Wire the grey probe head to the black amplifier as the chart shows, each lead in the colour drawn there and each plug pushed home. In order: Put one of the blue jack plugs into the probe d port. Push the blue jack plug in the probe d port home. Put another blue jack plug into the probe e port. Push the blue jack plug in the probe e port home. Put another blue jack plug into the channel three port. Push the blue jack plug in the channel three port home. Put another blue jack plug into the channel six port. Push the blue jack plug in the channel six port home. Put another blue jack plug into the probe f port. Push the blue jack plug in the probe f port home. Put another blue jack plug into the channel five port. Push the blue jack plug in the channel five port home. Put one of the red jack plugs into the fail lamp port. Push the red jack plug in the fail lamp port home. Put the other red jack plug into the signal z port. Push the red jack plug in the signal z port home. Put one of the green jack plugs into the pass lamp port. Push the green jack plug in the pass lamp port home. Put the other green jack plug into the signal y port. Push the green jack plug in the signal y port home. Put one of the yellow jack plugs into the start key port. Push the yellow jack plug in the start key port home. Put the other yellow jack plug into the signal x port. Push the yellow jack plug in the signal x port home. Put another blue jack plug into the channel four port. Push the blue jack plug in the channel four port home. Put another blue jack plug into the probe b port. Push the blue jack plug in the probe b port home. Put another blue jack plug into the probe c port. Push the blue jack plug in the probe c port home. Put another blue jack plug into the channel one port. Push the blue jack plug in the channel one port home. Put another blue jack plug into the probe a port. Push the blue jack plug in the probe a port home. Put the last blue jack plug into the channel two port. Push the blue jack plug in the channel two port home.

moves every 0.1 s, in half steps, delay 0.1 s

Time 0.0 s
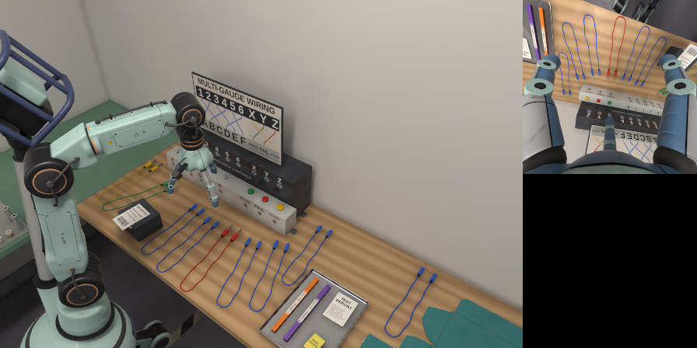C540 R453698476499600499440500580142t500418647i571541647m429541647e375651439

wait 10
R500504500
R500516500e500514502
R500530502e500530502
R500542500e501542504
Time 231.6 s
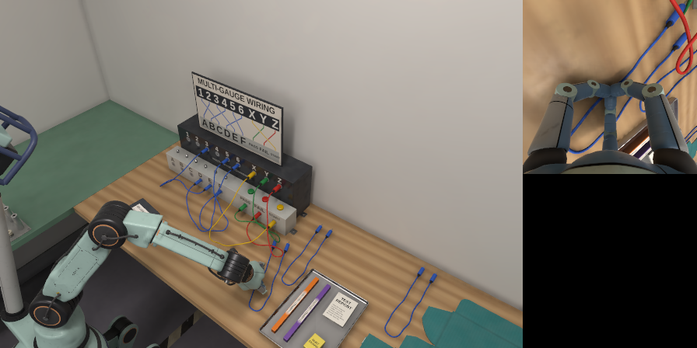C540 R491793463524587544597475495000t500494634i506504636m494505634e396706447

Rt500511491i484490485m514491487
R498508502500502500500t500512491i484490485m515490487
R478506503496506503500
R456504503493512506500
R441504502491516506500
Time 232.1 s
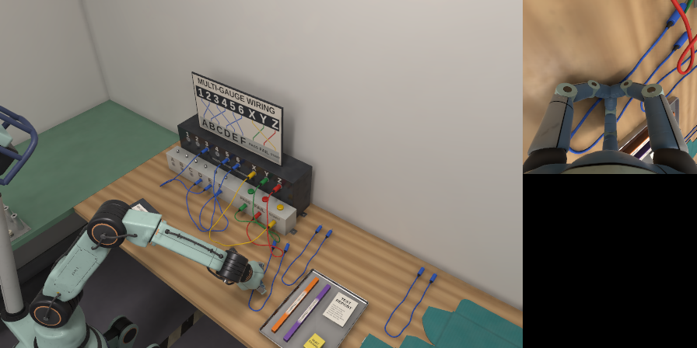C540 R489793464525588541597476493000t500494633i505504634m494505634e392702449

R437502503491516506500
R435502503491516508500
R435500503491518508500i485490486
R435500503492518510500
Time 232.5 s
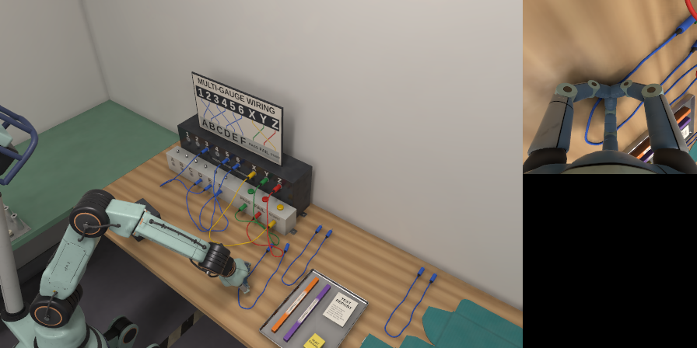C540 R475793464526591532596479482000t500494633i505504634m494505634e380696452

R437498503492518510500t500510493i486491488m513491489
R437498501492518510500t500507495i490493492m509493493
R437498501491516508500t500506496i491494493m508494494
R439498502491516508500
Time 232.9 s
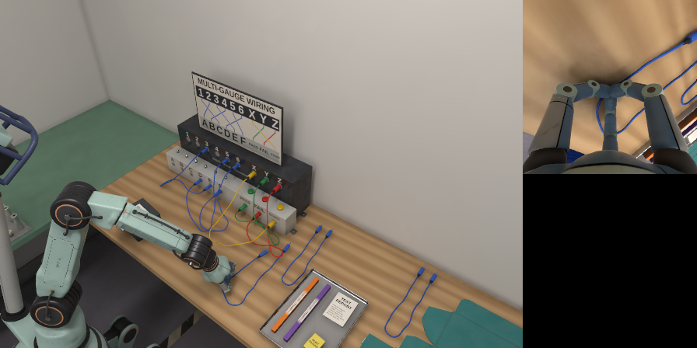C540 R462793464524594523594484470000t500494634i505504635m494505634e368691454

R439496502492516510500
R445496501494516509500t500507495i490494492m509494493
R453498502496514509500
R474500501i491494493m508494494
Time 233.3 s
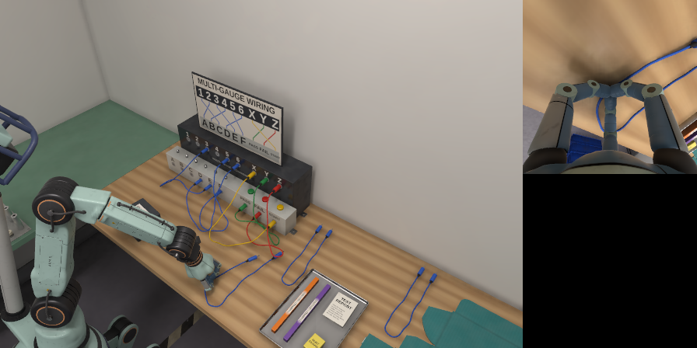C540 R449792464521597516591487460000t500494634i505504635m494505634e359688454

R492500500498502502500t500506496
Rt500502496i496497494m504497495
Rt500494498i504502496m496501497
Rt500489499i509505497m491504498
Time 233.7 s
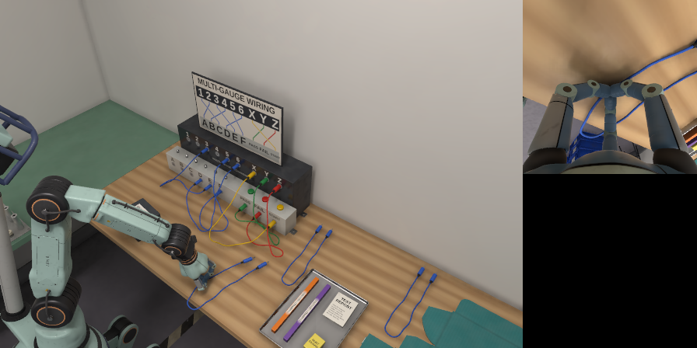C540 R447792464519597514590488458000t500493633i506504634m494504634e358688454

Rt500489500i509505499m490505500
Ri507504501m493504501
hold
hold
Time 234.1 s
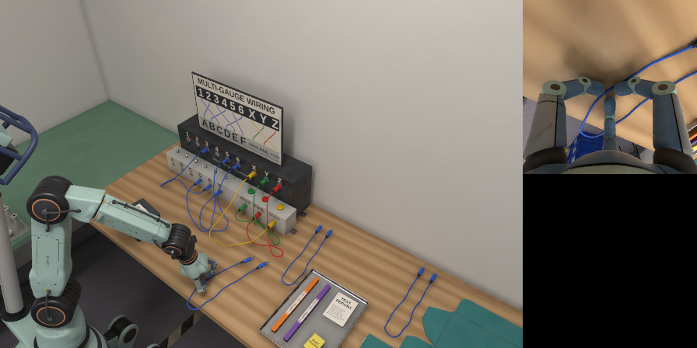C540 R447792464519597514590488458020t500482632i515509632m485509632e358688454

R500496500
R500478500
R502456502
R514444509503502495500
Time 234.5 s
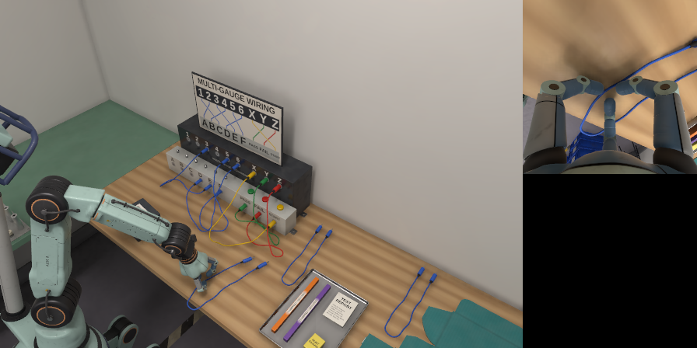C540 R447789464519597514590488458021t500481632i516509633m484509633e356688454

R533440520506504491500
R552456532509504486500
R568478541513506483500
R572490542514508481500
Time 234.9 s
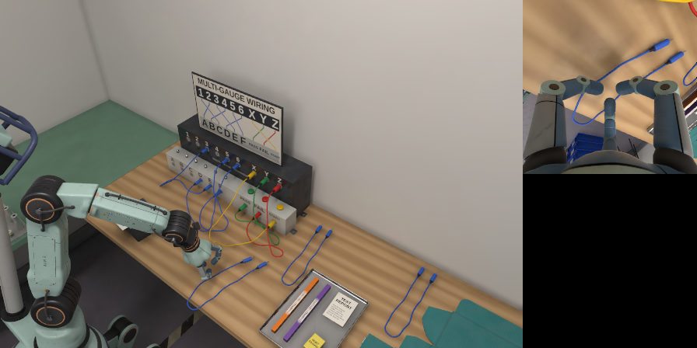C540 R456778470528594519588483455021t500481632i516509633m484509633e358688454

R570490543514508479500
R556492535510506481500
R540494524507504486500
R521498514
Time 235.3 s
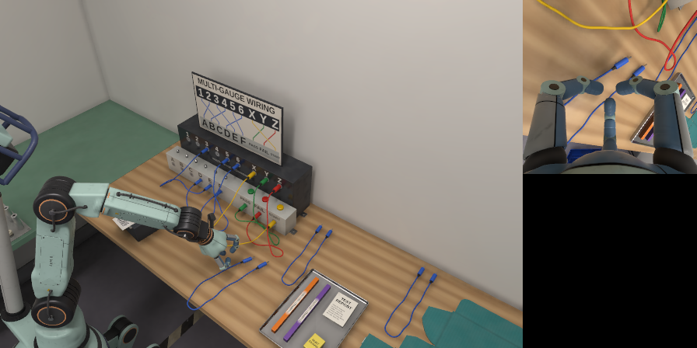C540 R470776478540588524582476449021t500481632i516509633m484509633e363690455

hold
hold
hold
R516520509502504500500
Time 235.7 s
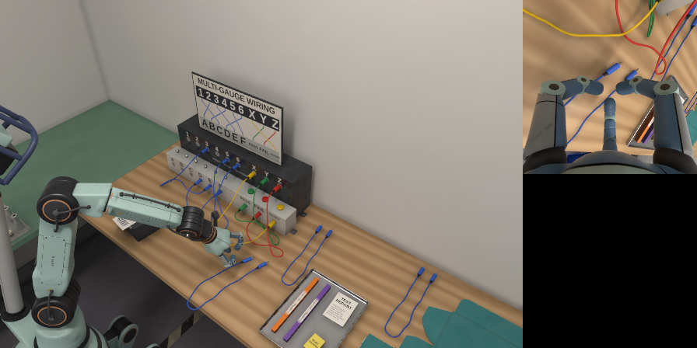C540 R471776479542587525582475448021t500481632i516509633m484509633e363690455

R534542517502510500500
R541552522500512500500
R535552521500510500500
R523546514500506498500
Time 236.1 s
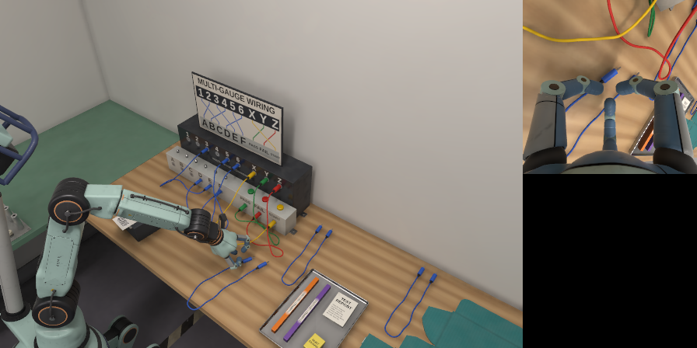C540 R478785483544587523578476442021t500481632i516509633m484509633e373694457

R509538506
R502528502
R500520500t500505500i496498500m504498500
R500512500
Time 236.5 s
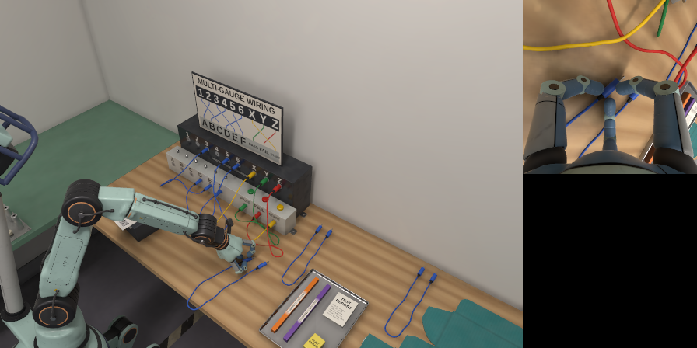C540 R480793484545587522577475441021t500481632i516509633m484509633e377696458

R498506500i498499500m504497500
R498508500t500504501i500501500m500499500
Rt500500499i497498498m502498498
R500510500t500502498i494497497m504497497
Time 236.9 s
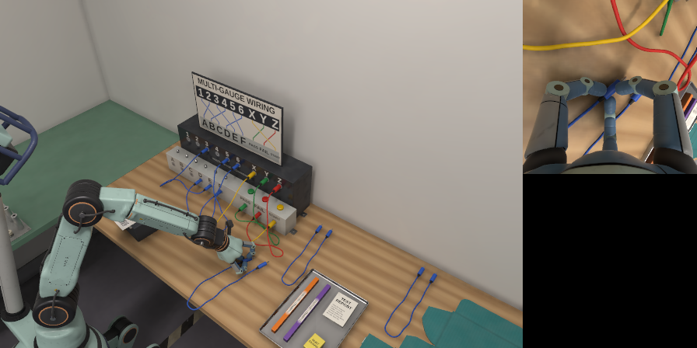C540 R480793484545586522577475441015t500487633i515509633m487508633e377696458

Ri494496497
hold
Ri496498499
hold
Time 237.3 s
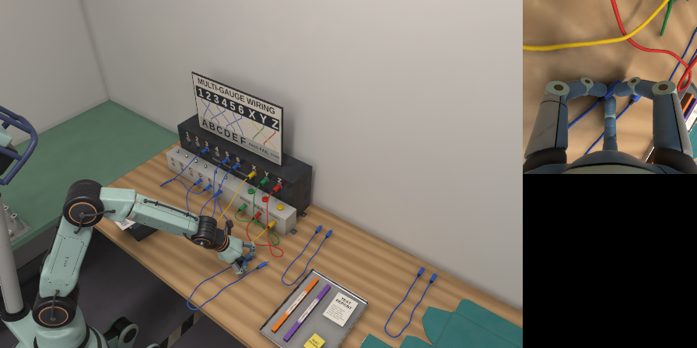C540 R480793484545586522577475441012t500486632i512507630m488508632e377696458

Ri499499501
hold
R500494500
R500480500
R500466500t500503498m503496497
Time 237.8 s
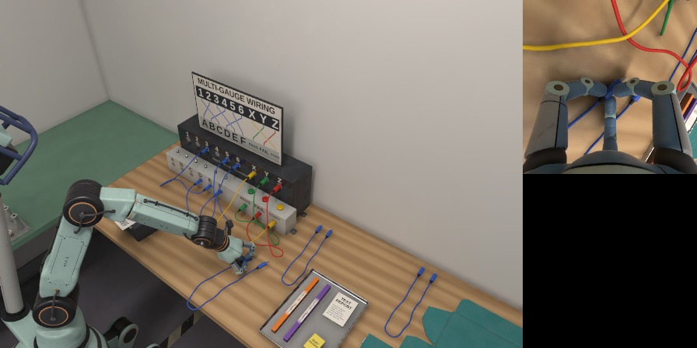C540 R480792484545587522577475441012t500486632i512507631m488508632e376695458

R498460498502500498500t500504498i498499500m505495497
R497450496505496493500t500505497i497499499m505495496
R499434494506492489500i496498499m506494496
R498414490507488486500t500506496m507493495
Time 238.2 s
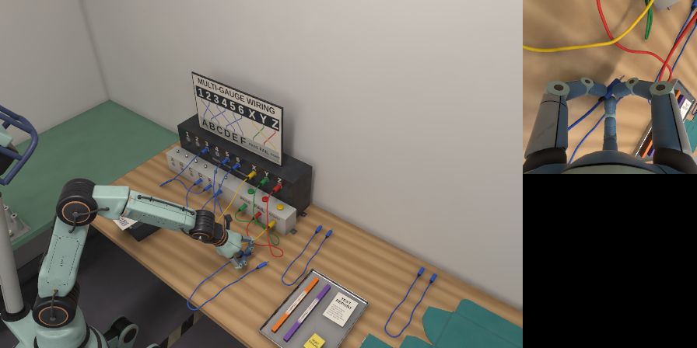C540 R480782484547585525577474442011t500486632i511506631m488508632e370692456

R498400490509486484500
R498396490511486483500t500507495i497498499m508492493
R498392490510486481500
R498394490511486483500
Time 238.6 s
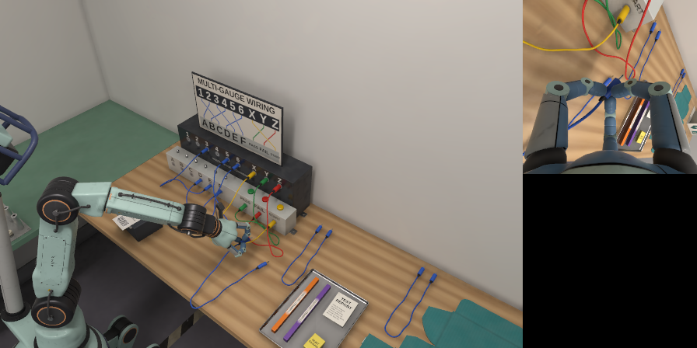C540 R480760482554576536579468448010t500486632i509505631m489507633e360689454

R498394490511486483500i499499500
R500394490513486483500t500508494i498498499m509491492
R498394490513486483500t500509493i497498498m510490490
R500394490513486485500t500510492i495497497m511489489
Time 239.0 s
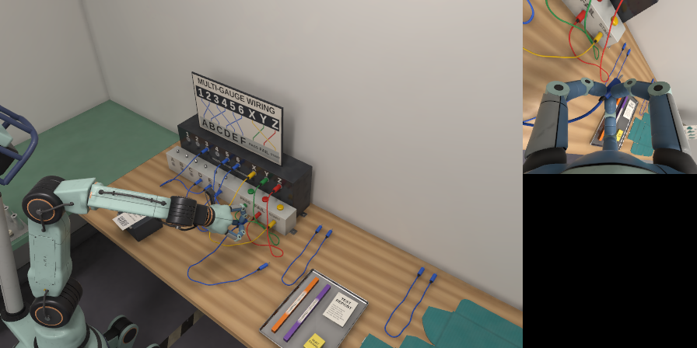C540 R480736480559565548580462453009t500486632i509505630m489507633e355688453

R500396490513486485500i496497498
R500394490515486485500i496498499
R498394490517486484500i497499500m510488489
R498394490517488484500
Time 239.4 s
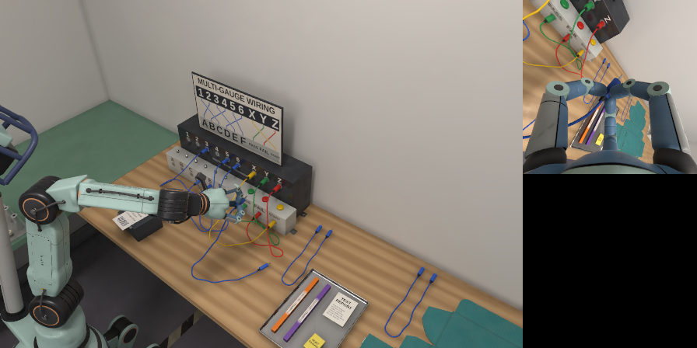C540 R480713478560553560580458457008t500486632i508504630m489507633e356688453

R498396492517490482500
R498396492519490482500
R498396492521492483500i499499501m510488489
R498396492521494483500
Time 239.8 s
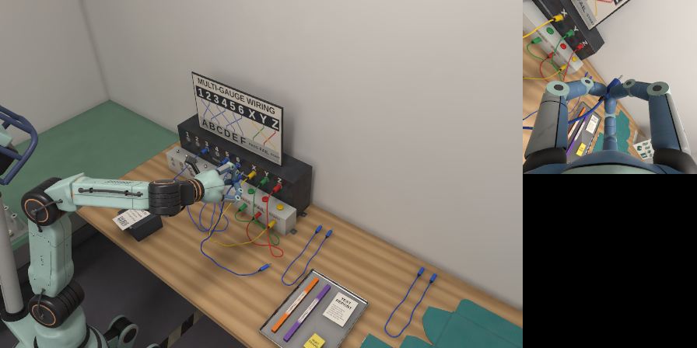C540 R479689476561537571578453458008t500486632i508504630m488507633e359688451

R496396493523496481500
R496396493523498481500
R496396493525500481500i500500501m510487488
R494394493525500481500
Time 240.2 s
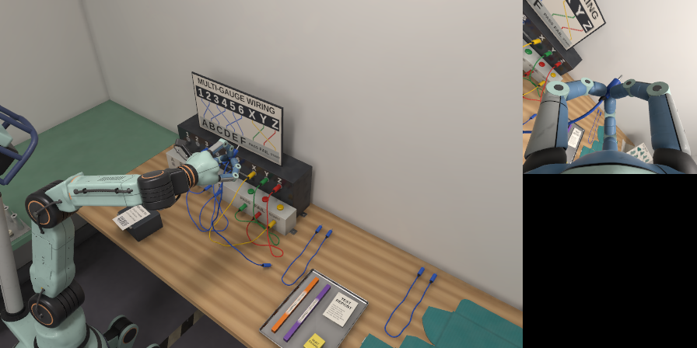C540 R478665475562517576572450452008t500486632i508504630m488507633e362688449

R493398495525498483500
R486400503525496483500i501500502
R476404513523494483500
R461418527518490488500
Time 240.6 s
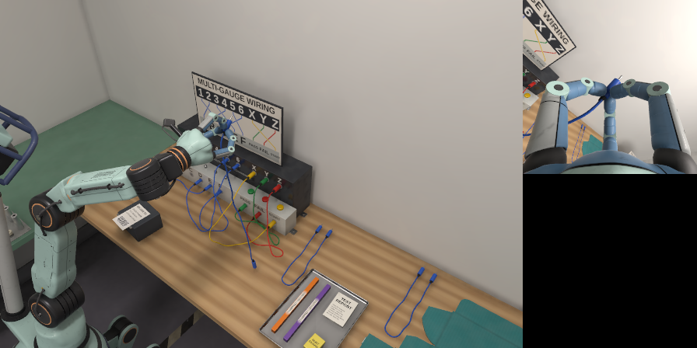C540 R475642475561496579567450445008t500486632i508504630m488507633e364689447

R449434539512484491500
R441456549507480496500t499511491
R436474554502478500500
R435488559498478500500t500508494i502501502m507491492
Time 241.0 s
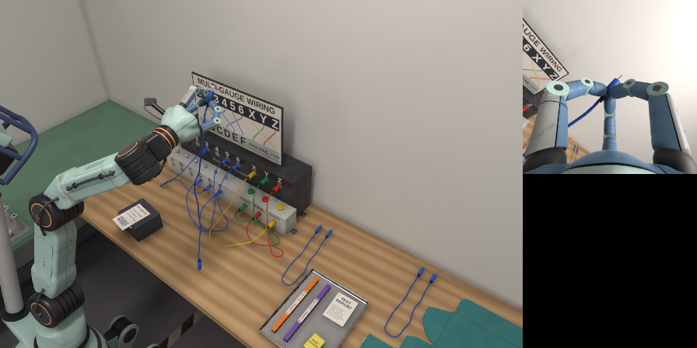C540 R463629484551487585571451450008t500486632i508504630m488507633e362688449

R435496559496478503500
R434498557495478503500t500509493m509490491
R433500559492478502500t500510492m510489490
R435500559492478502500t500511491i499499500m511488488
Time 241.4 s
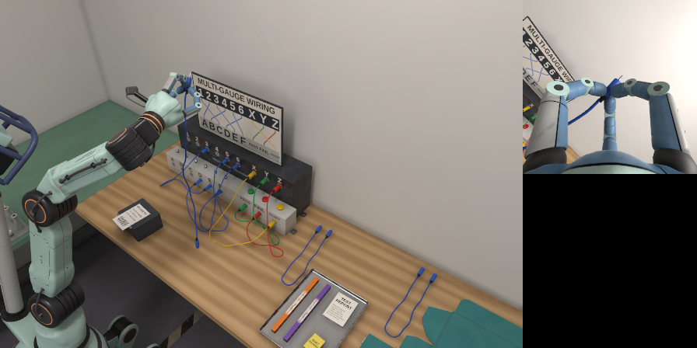C540 R448628497537490593579450464010t500486632i509505631m488507633e356687452

R435500559493476504500i498498500
R435500559492476502500t500510492
R434500557492478502500
R432498557494478501500
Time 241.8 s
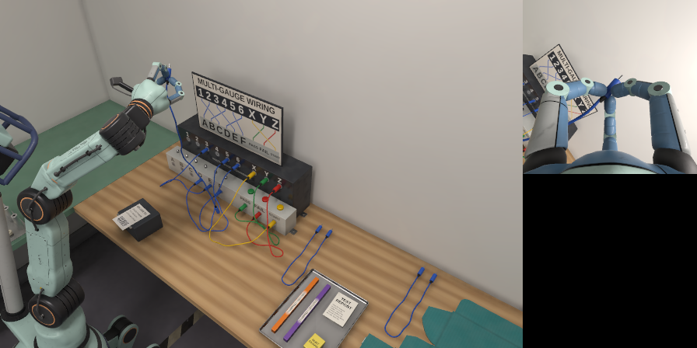C540 R433628510521496598584450480010t500486632i510505631m488507632e353687453

R438498554494480501500
R462500532496488501500
Ri499499500
Rt500509493i500500501m509489491
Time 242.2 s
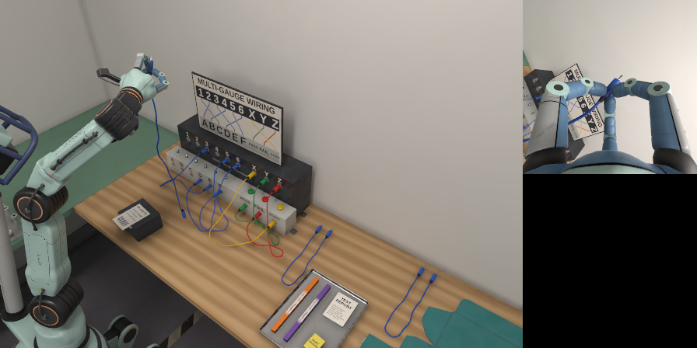C540 R422628520509499600586450491010t500486632i510505631m488507632e351687454

R502500500t500507494i501500501m507491492
hold
Rt500509494m508490492
R483500516498494500500
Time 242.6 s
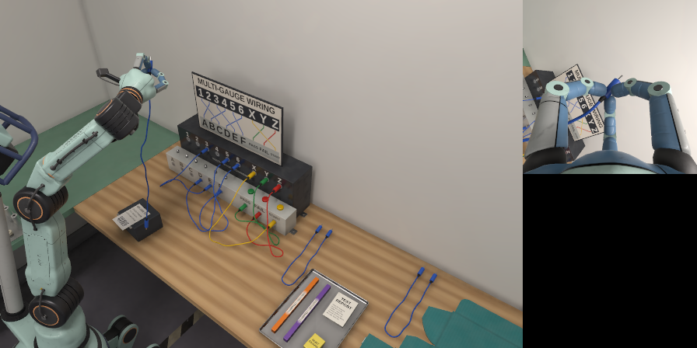C540 R422628519509499600586450492010t500486632i510505632m488507632e352687454

R455500540496486501500
R436498556496484501500
R431498559496482499500t500509493i499500500m509490491
R432498557498482498500t500510492i498499499m510489490
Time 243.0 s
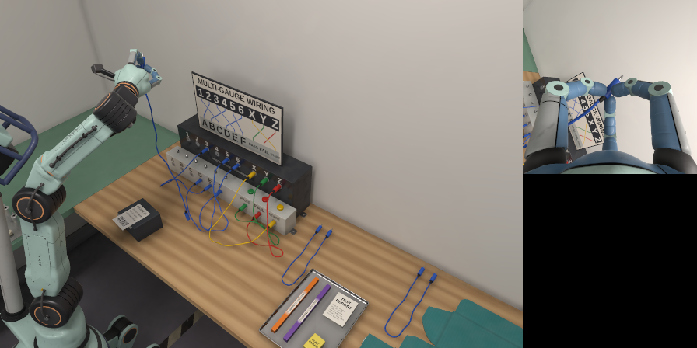C540 R412628529500502600587451501010t500486632i510505632m488507633e349687453

R432500557498484500500i497498499m511488489
R432500557498484500500t500511492
R432498557500484500500t500510492
R435498559500486500500
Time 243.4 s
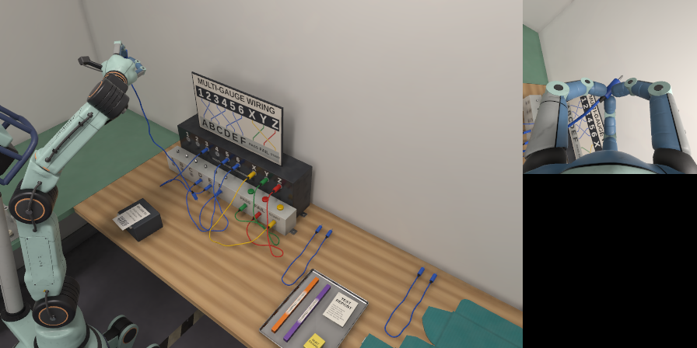C540 R397628542487503599586450512010t500486632i510505632m488507632e347686452

R433500559500486500500
R432500557500486500500
R434500557500486500500
R434508557498488500500
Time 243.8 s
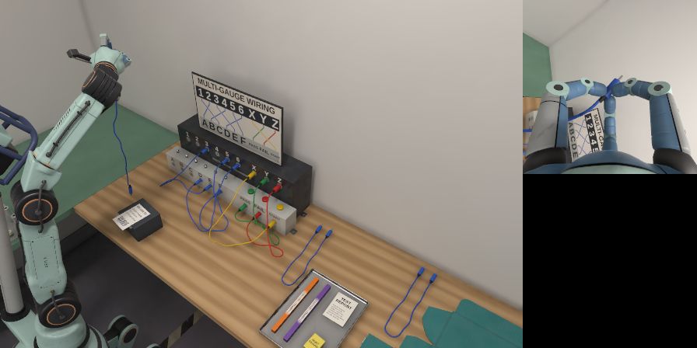C540 R382628555477503597584450521010t500486632i510505632m488507632e350686451

R436518556496492499500
R455540538493502497500
R480570512489514498500
R507588484485524497500i498499500m510487489
